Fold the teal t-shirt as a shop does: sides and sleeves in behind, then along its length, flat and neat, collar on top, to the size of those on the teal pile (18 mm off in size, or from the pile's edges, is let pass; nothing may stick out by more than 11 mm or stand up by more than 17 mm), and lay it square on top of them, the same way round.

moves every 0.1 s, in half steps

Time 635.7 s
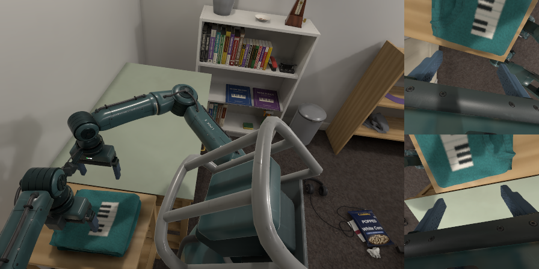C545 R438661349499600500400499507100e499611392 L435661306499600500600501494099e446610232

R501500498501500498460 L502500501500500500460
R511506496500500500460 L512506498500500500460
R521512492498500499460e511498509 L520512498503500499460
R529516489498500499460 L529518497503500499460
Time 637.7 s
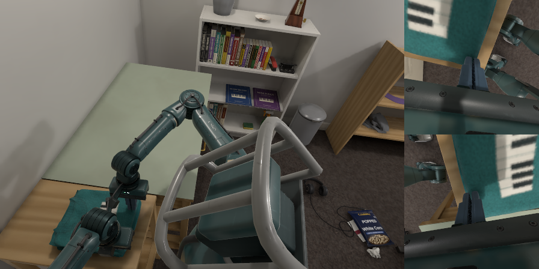C545 R463688335499599489400499506003e507622401 L460688303502599511600499494002e442621225

R500518500 L500518500
R499516502 L498516499
R497514503 L497514501
R497512503 L497510501
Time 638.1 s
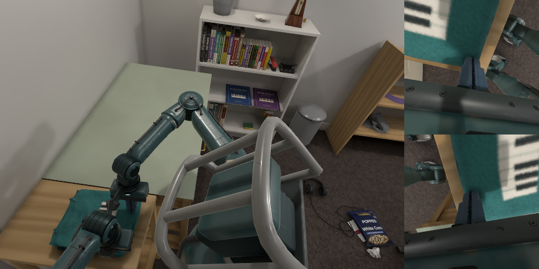C545 R462691335499599489400500506003e506623401 L460691303502599511600499494002e442623225

R497510503 L498508499
L498506499
hold
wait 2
R500502500
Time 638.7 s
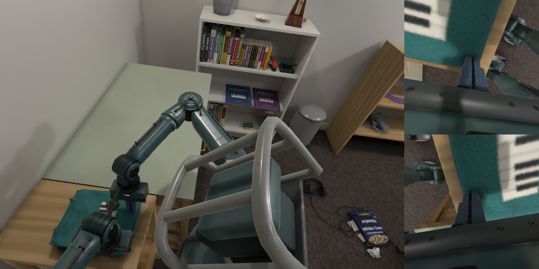C545 R462692335499599489400499506003e506624401 L460692303502599511600499494002e442624225

R500504500 L500504500
R501506498501500498500 L500506500
R501508498 L502508501
R500508500 L499508502
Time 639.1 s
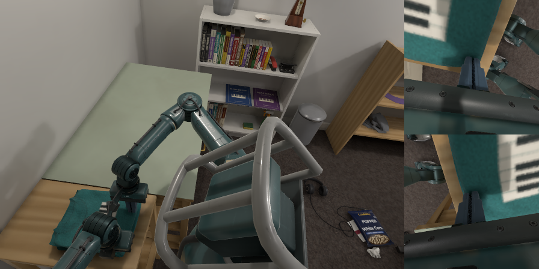C545 R462694335500599490400500506003e505624400 L460693303502599511600499494002e442624225

R500508500 L499508502
R501508498 L500508500
R501508498 L502508501
R500506500
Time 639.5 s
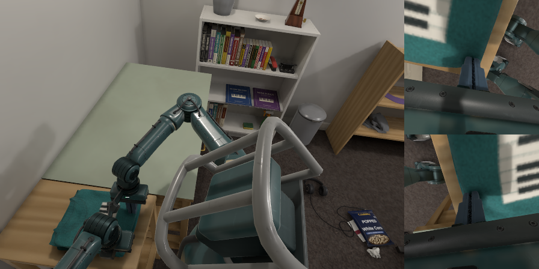C545 R462695335499599490400500506003e505625400 L460694303502599511600499494002e442625226

R500506500
L500506500
hold
R500506500
L500506500
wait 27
R500496500 L501498498
R501486503499500502500 L501490498497500501500
